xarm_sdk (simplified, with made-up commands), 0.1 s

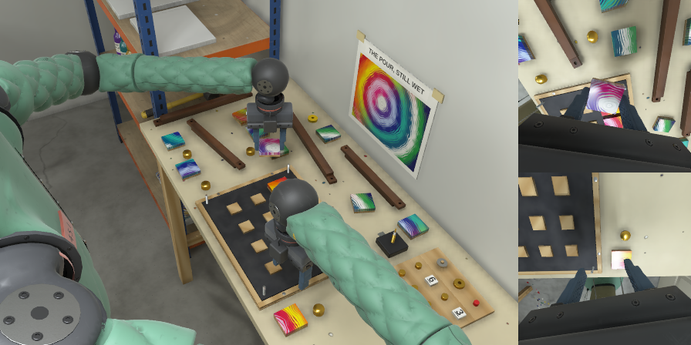R 530 -67 113, 1 0 -100, 15 -99 0, 68. L 703 288 113, 0 0 -100, 86 -50 0, 53. Base. Camera 144 -590 1029, 37 61 -70, 85 -52 -1
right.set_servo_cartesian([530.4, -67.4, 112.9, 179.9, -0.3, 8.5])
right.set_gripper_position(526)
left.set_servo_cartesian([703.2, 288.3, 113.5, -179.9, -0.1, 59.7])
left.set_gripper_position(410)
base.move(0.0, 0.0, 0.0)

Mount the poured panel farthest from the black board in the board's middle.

right.set_servo_cartesian([510.0, -102.5, 100.8, 179.9, -0.3, 0.0])
left.set_servo_cartesian([670.8, 233.5, 113.5, -180.0, 0.1, 71.4])
left.set_gripper_position(335)
base.move(0.0, -0.1, 0.0)
